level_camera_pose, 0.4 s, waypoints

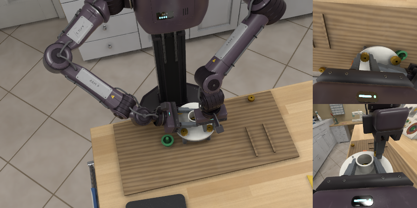R 41 1254 708, 93 34 14, 15 0 -99, 50. L 96 1262 667, 0 100 0, -99 0 -17, 25. Base. Camera 1366, -7 85 52, 100 8 0
R510813427593534514515500401050 L524816417500600500401500483025 B500500500

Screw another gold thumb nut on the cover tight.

R510813427593534514514500401040 L524816417500600500429500570000
